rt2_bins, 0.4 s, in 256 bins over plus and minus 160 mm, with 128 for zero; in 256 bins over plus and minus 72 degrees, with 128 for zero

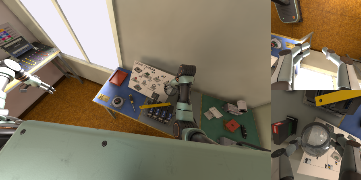R 525 -229 232, 8 0 -100, -9 100 0, 75, tips 0 -48 145, 12 44 147, -12 44 147. L 386 682 264, 0 -15 -99, 13 98 -15, 34, tips 0 26 145, 12 -25 146, -12 -25 147. Base. Camera 125 10 839, 51 6 -86, 12 -99 0

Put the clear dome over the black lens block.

0 128 129 128 128 128 128 111 128 128 128 128 128 128 128 128 128 128 128 128 128 128 128 187 128 128 128 128 128 128 128 128 128 90 214 149
